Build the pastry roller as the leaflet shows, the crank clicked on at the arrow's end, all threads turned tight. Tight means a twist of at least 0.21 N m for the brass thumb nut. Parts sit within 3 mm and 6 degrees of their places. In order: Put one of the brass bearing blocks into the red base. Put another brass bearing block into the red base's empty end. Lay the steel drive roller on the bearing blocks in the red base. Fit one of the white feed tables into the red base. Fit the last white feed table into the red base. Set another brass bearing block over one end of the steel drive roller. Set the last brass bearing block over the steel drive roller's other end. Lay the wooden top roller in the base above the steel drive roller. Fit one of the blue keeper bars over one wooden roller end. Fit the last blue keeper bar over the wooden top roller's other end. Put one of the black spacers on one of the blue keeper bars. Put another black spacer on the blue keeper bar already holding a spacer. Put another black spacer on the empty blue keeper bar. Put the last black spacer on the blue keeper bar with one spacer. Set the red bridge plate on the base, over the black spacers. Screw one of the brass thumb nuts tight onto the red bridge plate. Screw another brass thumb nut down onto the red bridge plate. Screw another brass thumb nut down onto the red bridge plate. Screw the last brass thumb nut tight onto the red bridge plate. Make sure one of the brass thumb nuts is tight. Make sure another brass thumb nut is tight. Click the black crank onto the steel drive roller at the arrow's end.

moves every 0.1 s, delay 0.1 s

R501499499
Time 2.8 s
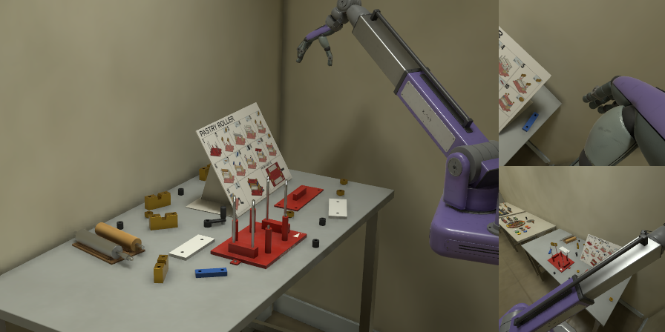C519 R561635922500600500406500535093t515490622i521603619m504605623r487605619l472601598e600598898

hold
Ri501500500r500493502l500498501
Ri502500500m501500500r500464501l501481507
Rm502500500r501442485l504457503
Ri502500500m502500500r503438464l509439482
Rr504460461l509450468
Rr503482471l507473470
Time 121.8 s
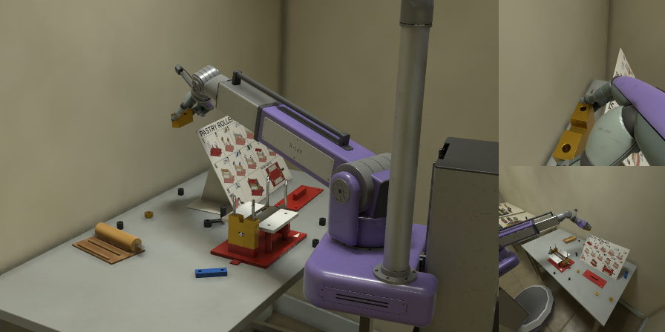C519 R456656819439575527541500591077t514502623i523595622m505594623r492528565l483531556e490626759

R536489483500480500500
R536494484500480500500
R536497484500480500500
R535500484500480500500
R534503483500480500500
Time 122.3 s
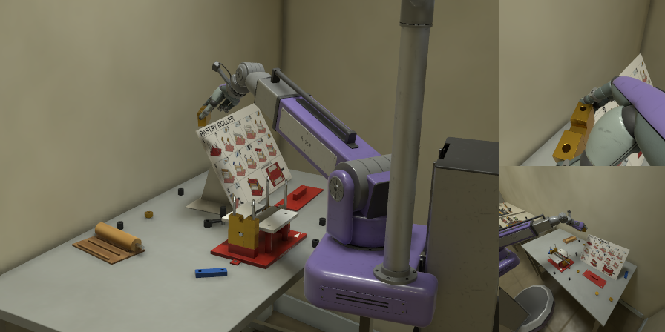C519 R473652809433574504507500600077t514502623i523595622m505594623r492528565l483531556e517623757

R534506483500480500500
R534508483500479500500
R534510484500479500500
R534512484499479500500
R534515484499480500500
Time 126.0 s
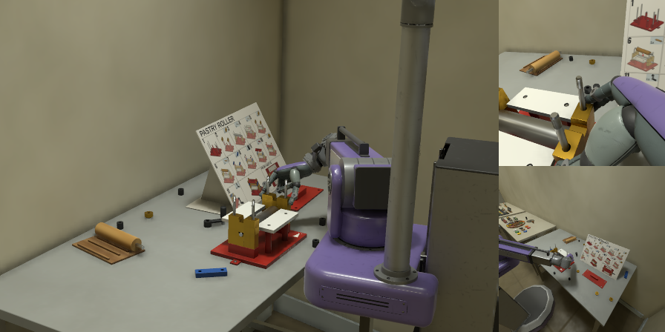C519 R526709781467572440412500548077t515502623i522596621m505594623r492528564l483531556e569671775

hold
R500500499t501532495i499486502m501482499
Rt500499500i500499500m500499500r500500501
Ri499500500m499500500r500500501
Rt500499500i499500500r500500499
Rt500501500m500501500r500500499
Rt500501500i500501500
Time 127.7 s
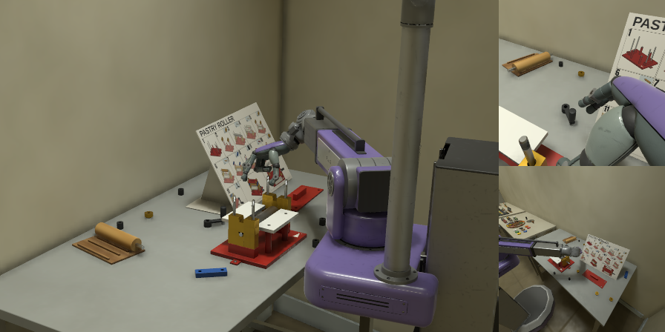C519 R510702799478586454407497538070t515505622i524591623m506591623r491532579l482532570e554660789

R447509493516488499500t500503500i500498500m500499499
R448509486515487500500t501519497i499491500m500491498r500499496l501500498
R450509480513486500500t500495500i500502500m500497500r500500499l500500501
R451510476512485501500t499497500i500498500l500500501
R451510473511484502500t499494501
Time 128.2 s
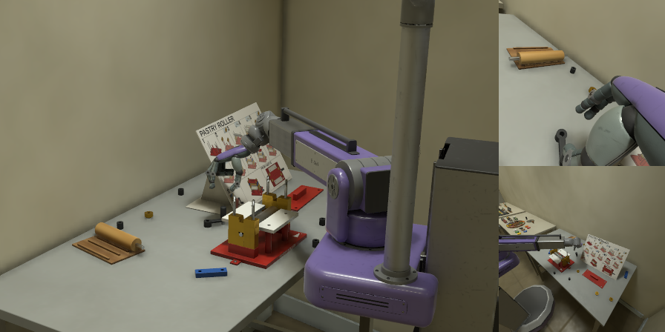C519 R483707794489596473401492513049t516516622i523582624m506580622r491531577l482532569e528660785

R452509472510484502500t501517497i499493500m500490498r500499498l501500499
R452508471509483502500t500499500i500503500m500501500r500499500l500500501
R452508470508483502500t500498500i500501500m500502500
R453507471507482501500i501502500r500500501
R454507473507482501500
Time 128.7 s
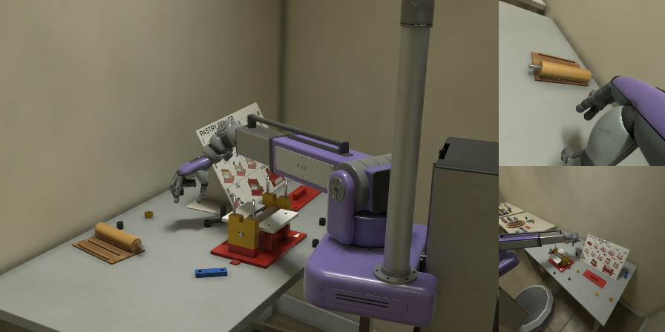C519 R458712780492599487402490482051t515515622i523582623m506580623r491531578l482532570e503663775

R453506474506482501500
R452506474506482501500
R452505476505482501500
R451504477505481501500r500500499
R452504479505482500500
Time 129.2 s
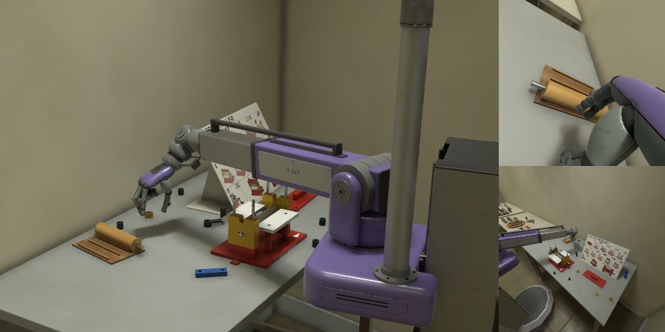C519 R433715768495600496413493450052t515514622i524581623m506581623r492531579l482532571e477665769

R451503480506482500500
R455502483505483500500
R463501487504486500500
R475501491503490500500
R489499496
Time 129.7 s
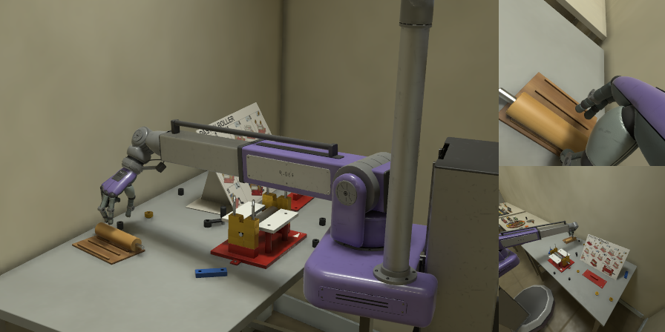C519 R411717760496600503431500427052t515514622i524581623m506581623r492531578l482532571e449665765

hold
hold
R501499500
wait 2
R502499500
hold
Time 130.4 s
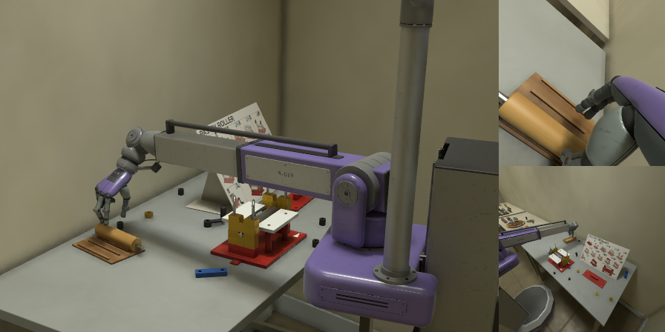C519 R409717760496600504433500426052t515514622i524581623m506581623r492531578l482532571e446665764

R502498500
hold
hold
R501499500
R502501500
R504511497
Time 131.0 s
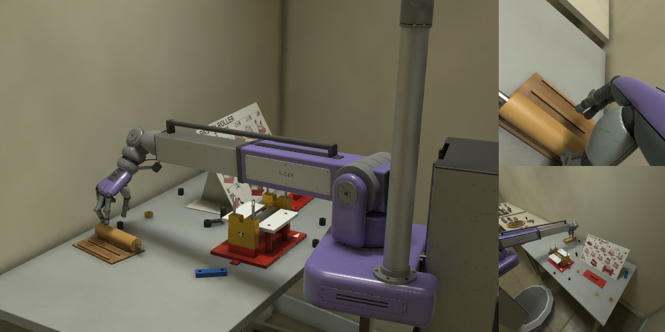C519 R409717760496600504433500426052t515514622i524581623m506581623r492531578l482532571e446665764

R507522495
R507526494
R505522496
R503518497
R502514499
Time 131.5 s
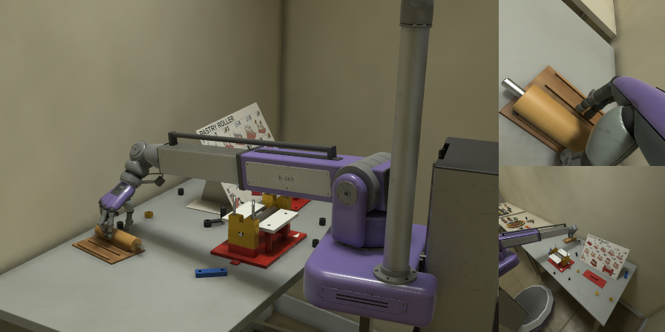C519 R411728758496600504433500426052t515514622i524581623m506581623r492531578l482532571e448673763

R501508500
hold
hold
Rt500501500i500504499m500498500
Rt500505500i500500499m500495500
hold
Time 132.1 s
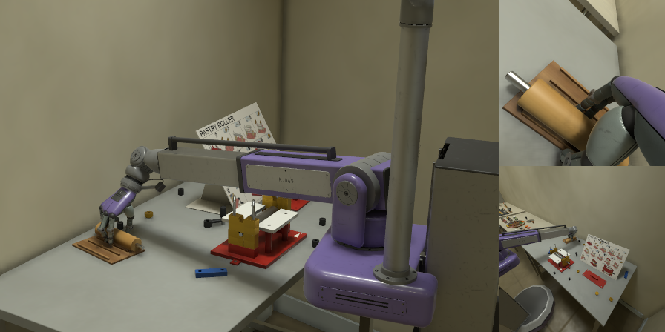C519 R411731758496600504433500426052t515514622i524582623m506581623r492531578l482532571e448677763

Ri500494500m500495500
Ri500493500m500495500
Ri500493500m500495500
Rt500496500i500495500m500495500
Ri500496500m500501500
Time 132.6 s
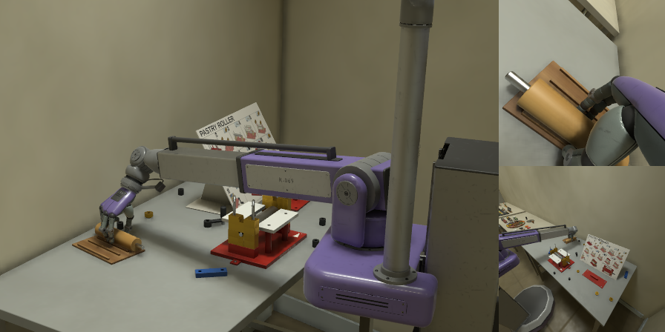C519 R411731758496600504433500426041t515519622i524576623m506574623r492531578l482532571e448677763

Ri500496500
Rt500498500m500502500
Rt500501500i500501500m500499500
Rt500509499i499498500m500495499r500500498l501500499
Rt501520496i499492499m500490497r500499496l501500497
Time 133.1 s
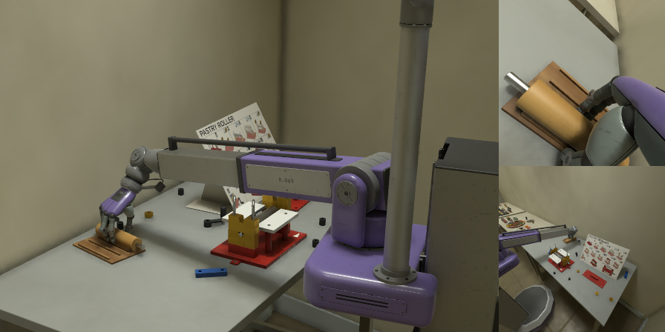C519 R411731758496600504433500426043t515515622i524573623m506574623r492531578l482532571e448677763

Rt502529491i498486497m499485495l502499496
Rt503526491i499486497m499485495r500499496l502499496
Rt503527491i498484497m499483495r500499496l502500496
R501496498r500499496l502500496
R501485493500502500500r500499496l501499496
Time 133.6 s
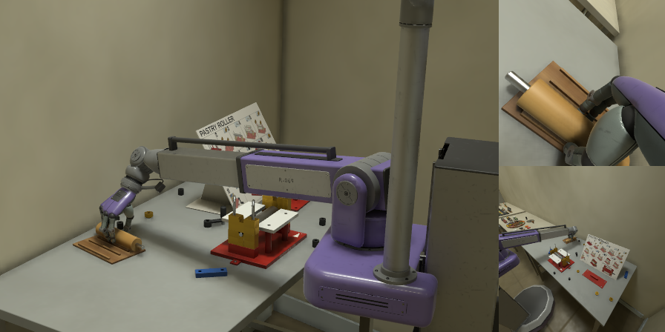C519 R411731758496600504433500426033t515522621i523571623m506571623r492530573l483531565e448677763

R501473485500504500500r500499496l501499496
R501468471500508500500
R500471458500512500500t502528490m500485494r500499496l500500497
R500474449500515500500
R500474447500515500500r500499496
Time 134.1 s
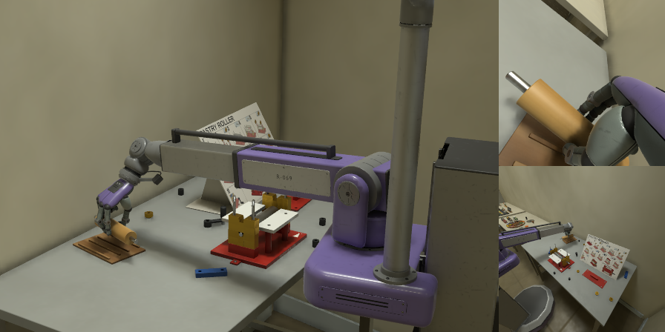C519 R411719744497600504423500436033t516521622i523570623m506570623r492529568l484530559e451667750

R500475446500515500500r500500496l500501499
R500476446499516500500
R500475446499516500500
R501476447500515500500
R501475447500515501500t501528490r500501497l501500500
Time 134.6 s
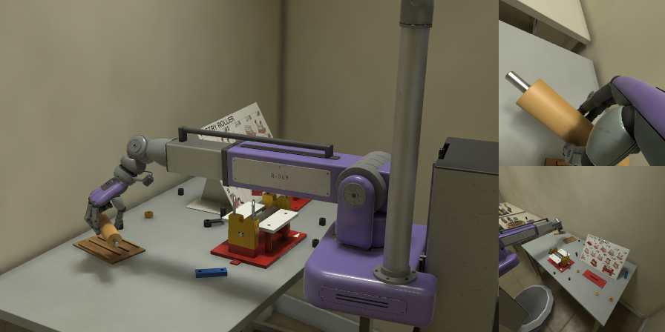C519 R410707717499600505409501459033t516521622i523570623m506570623r492528565l483531557e457657720

R501475446500515501500
R500475447500515500500
R500476447499515500500
R500476446499516500500
R500476446500516500500
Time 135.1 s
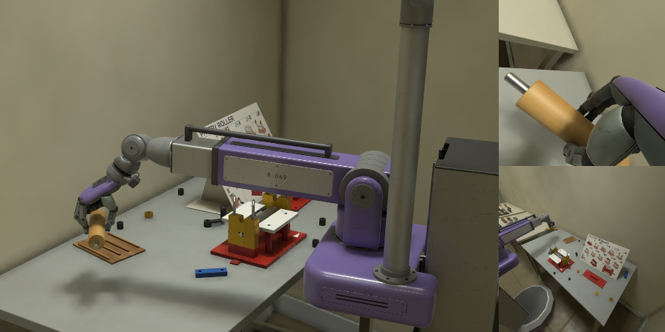C519 R410695689500600505401500486033t515521621i523570623m506570623r492529564l483531556e461647690

R500475447500515501500
R500475447499515501500
R500476448499515500500
R500477451500515500500
R501484468500510500500
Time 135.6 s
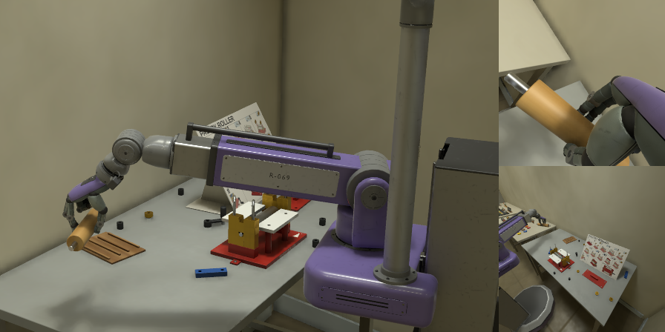C519 R409683661501600506401500513033t515521621i523570623m506570623r492529564l483531556e462637661

R501493488
hold
hold
hold
hold
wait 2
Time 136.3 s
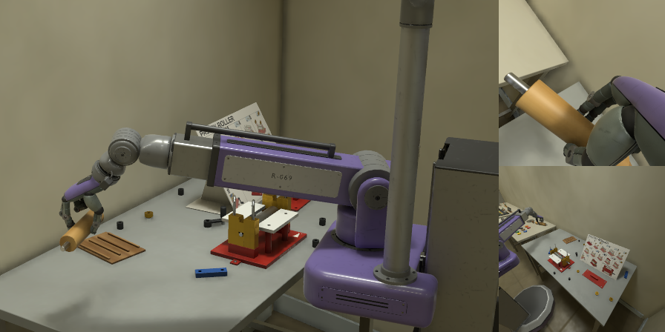C519 R409681656501600505402500519033t515521621i523570623m506570623r492529564l483531556e462634652

R502499502
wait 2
R501498501
hold
B500499500
B498494500
B496488500
B494481500
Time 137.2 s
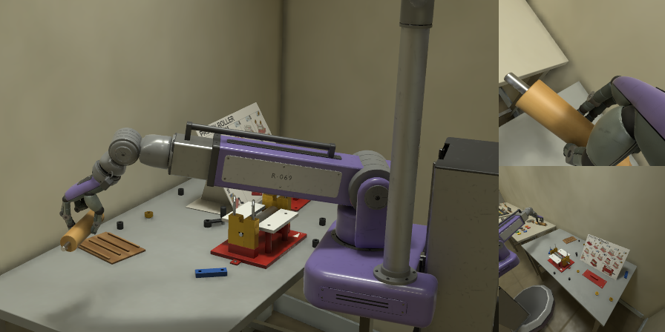C519 R409681656501600506402500519033t515521621i523570623m506570623r492529564l483531556e462634653

B493475500
B491468500
B489463500
B487458500
B485452500
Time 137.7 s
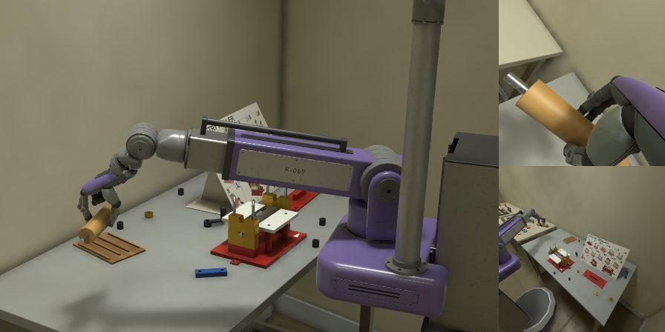C519 R418681669501600505402500519033t515521621i523570623m506570623r492529564l483531556e471634665

B484447500
B483443500
B482439501
B481435501
B480434500
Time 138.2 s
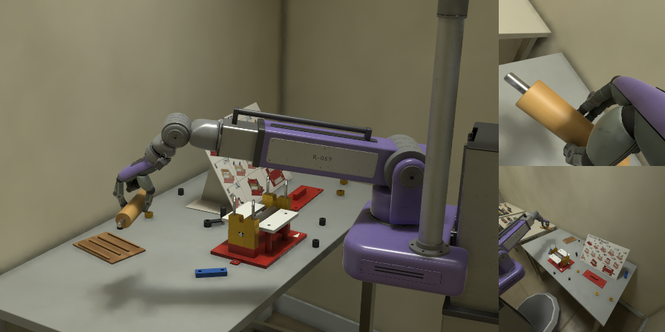C519 R436681692501600505402500519033t515521621i523570623m506570623r492529564l483531556e489634688

B479431500
B478429500
B478427500
B478428500
B478427500
